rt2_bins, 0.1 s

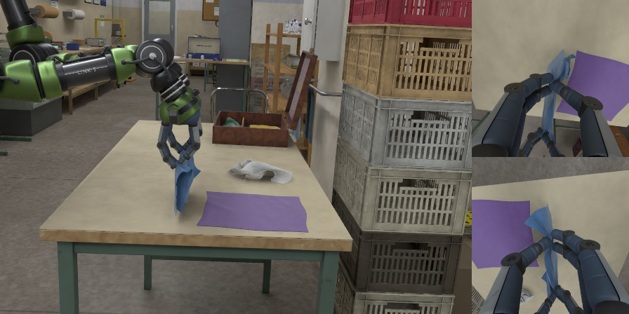R 599 -64 985, -1 0 -100, -100 1 1, 0, tips 0 -7 146, 12 10 148, -12 9 147. L 597 78 986, -2 0 -100, 100 5 -2, 0, tips 0 9 145, 12 -4 146, -12 -4 147. Base. Camera 675 -1201 1286, 5 97 -25, 100 -4 5

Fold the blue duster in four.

0 126 128 126 128 128 128 255 128 128 128 128 128 128 128 128 128 126 128 126 128 128 128 255 128 128 128 128 128 128 128 128 128 128 128 128
